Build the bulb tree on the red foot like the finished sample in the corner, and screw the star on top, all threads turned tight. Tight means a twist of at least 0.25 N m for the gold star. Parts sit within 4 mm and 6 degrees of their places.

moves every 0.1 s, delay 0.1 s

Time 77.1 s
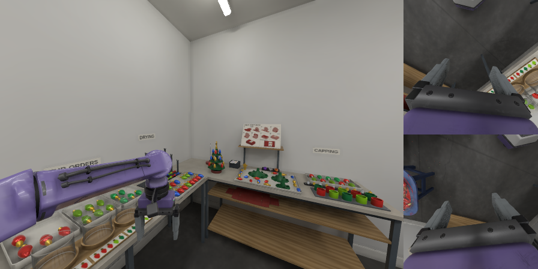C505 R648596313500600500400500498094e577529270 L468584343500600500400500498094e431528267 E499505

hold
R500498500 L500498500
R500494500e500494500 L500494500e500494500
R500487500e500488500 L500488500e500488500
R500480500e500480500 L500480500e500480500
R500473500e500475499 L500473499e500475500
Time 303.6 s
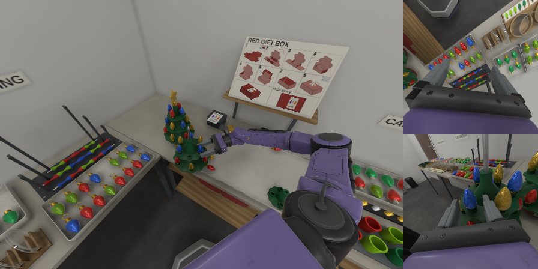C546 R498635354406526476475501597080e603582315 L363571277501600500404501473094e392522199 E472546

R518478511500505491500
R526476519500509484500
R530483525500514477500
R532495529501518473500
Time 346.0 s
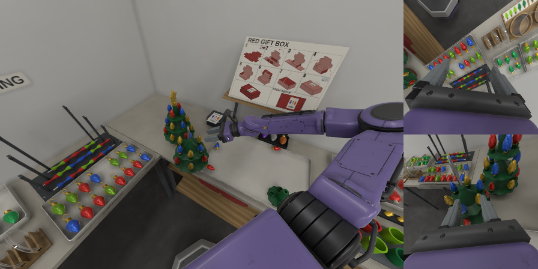C546 R510618363418554518524504597044e602539304 L363571277500600500404500473094e392522199 E472546

R555489488499503469500e399395466
R564490489501505466500e394417460
R573491492504506464500e399439458
R579491495507506464500e411459461
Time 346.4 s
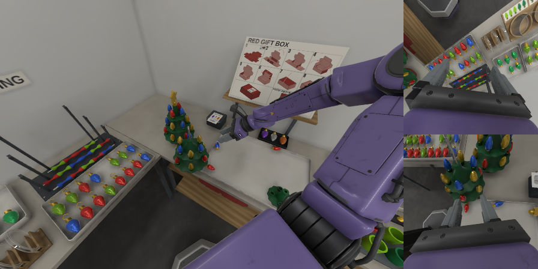C546 R529615360442578521529496596044e574510293 L363571277501600500404500473094e393522199 E472546

R583492499510506465500e429475468
R586494504514506467500e448486476
R586496508517505470500e467493485
R583497510520503475500e484497493
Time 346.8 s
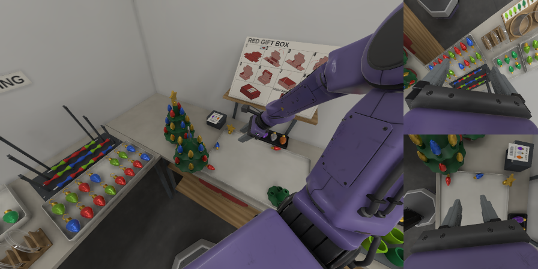C546 R555613360473590535530473591044e556503285 L363571277501600500404501473094e393522199 E472546

R576498510520502479500e498500499
R567500509520500484500e508501503
R561502503520498490500e517504507
R560504495522494496500e529507511
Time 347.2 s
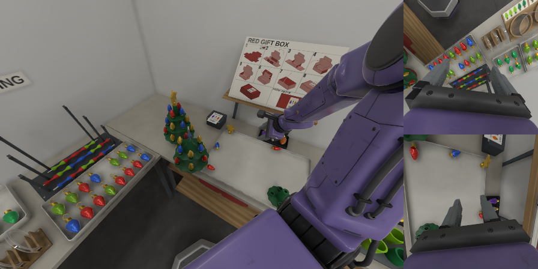C546 R574612363488585552526452584044e556503284 L363571277501600500404501473094e392522199 E472546

R558505483522491504500e540510514
R552507467521487512500e549514515
R540509451515485520500e551519518
R526513438507484526500e547524523
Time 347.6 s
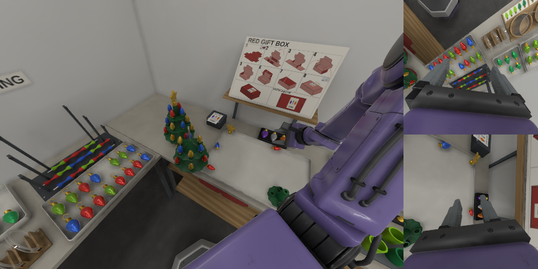C546 R592614355474568568521435573044e570507288 L363571277501600500404501473094e392522199 E472546

R514516430497485530500e541529530
R508519427487486532500e535534536
R507521428480488532500e533540541
R508525430475491532500e532548542
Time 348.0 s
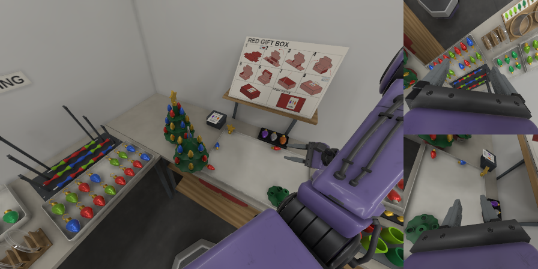C546 R596618337448560561528444578044e580513295 L363571277501600500404501473094e392522199 E472546

R510531433472493530500e535553538
R512539438470496528500e541558527
R512547447471497523500
R509555459476499517500
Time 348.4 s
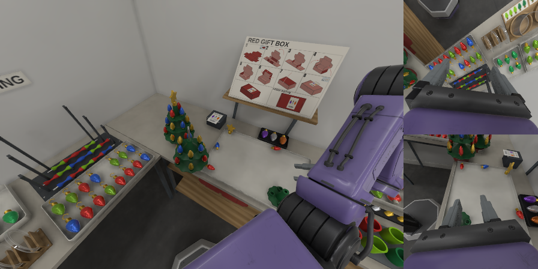C546 R600630315425553539535483592044e594532307 L363571277501600500404501473094e392522199 E472546

R506556473483499511500
R503549485
R501537493
R500523497
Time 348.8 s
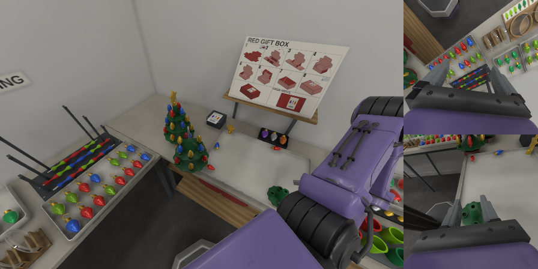C546 R601644309419550531535499594044e603544308 L363571277501600500404501473094e392522199 E472546

R500513499
hold
hold
hold
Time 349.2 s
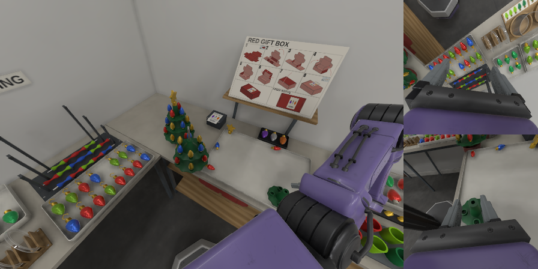C546 R601648308419551530535500594044e606549307 L363571277501600500404501473094e392522199 E472546

hold
R497505503500501501500
R493511506
R490518507
R489522507
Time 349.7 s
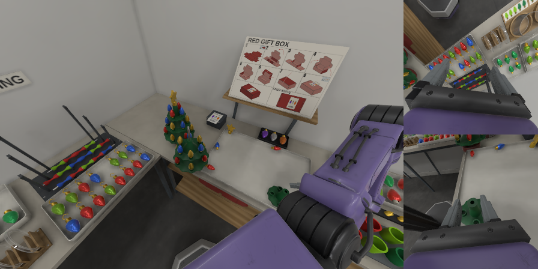C546 R600651310419550531536500593044e606550307 L363571277501600500404501473094e392522199 E472546

R490521505
R492518504
R494513502
R496509501500500500493
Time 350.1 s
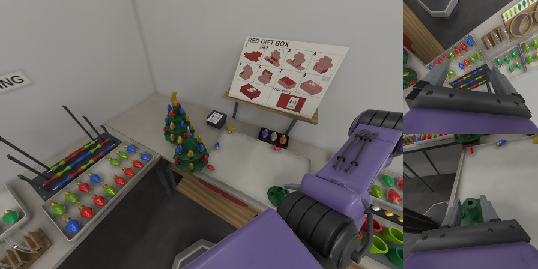C546 R597657311419550531536500593044e608554307 L363571277501600500404501473094e392522199 E472546

hold
R499502501500500500493
hold
R500500500500500500493
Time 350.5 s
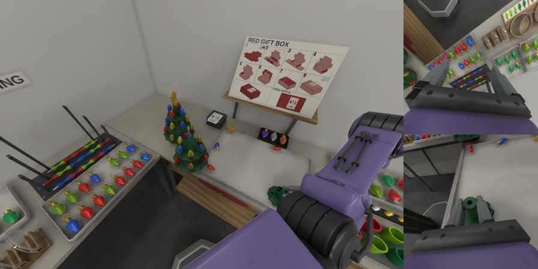C546 R597658311419550531536500593030e608554306 L363571277501600500404501473094e392522199 E472546

hold
R500498500
R500492500
R500481500500500500493
R499463500500500500504
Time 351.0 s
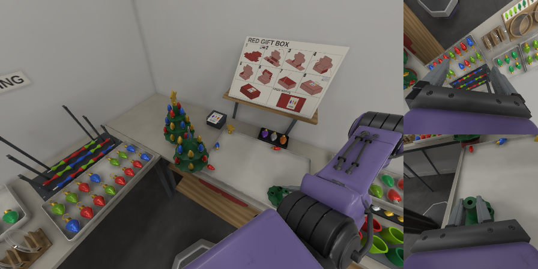C546 R597657311419550531536500593027e608553307 L363571277500600500404500473094e392522199 E472546

R497445501
R494431502500499500500
R490423504e459442501
R483421507501498501500e452441498
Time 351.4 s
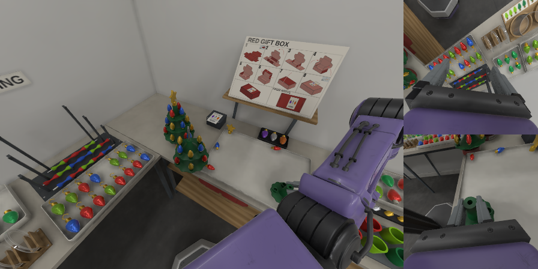C546 R596641312419551531536500593027e599539308 L363571277500600500404500473094e392522199 E472546

R477422510501497501500e443445500
R467426515501496501500e437449496
R459431518500495501500e434451489
R450439522500494501500e434454481
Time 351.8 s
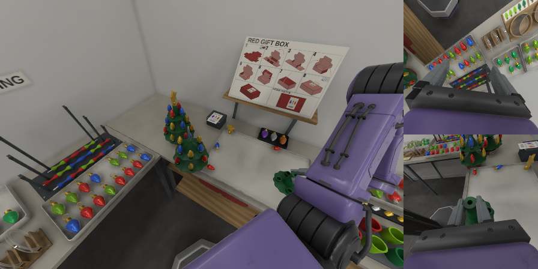C546 R589618315419551529533500594027e580522308 L363571277500600500404500473094e392522199 E472546

R444445525500493501500e435459476
R440452528500493501500e432469479
R436458530500493501500e434475477
R433464532500492501500e440480474
